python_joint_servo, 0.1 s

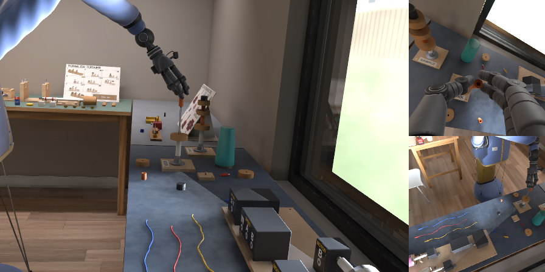R joints 137 17 -120 102 -70 3 -117, 871 -52 313, 60 -14 -79, 21 -93 32, 8, tips 0 -16 176, 15 11 176, -15 17 178. Torso joints 507. Base. Camera 684 -1747 529, 17 96 -22, 99 -15 7
arm.servo_j([2.391, 0.294, -2.093, 1.784, -1.215, 0.047, -2.050])
arm.gripper.move(0.008)
arm.move_thumb(0.000, -0.016, 0.176)
arm.move_index(0.015, 0.011, 0.176)
arm.move_middle(-0.015, 0.017, 0.178)
torso.move(0.507)
base.move(0.000, 0.000, 0.000)

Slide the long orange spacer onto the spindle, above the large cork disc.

arm.servo_j([2.366, 0.293, -2.110, 1.809, -1.195, 0.010, -2.024])
arm.gripper.move(0.000)
arm.move_thumb(0.000, -0.010, 0.174)
arm.move_middle(-0.015, 0.010, 0.175)
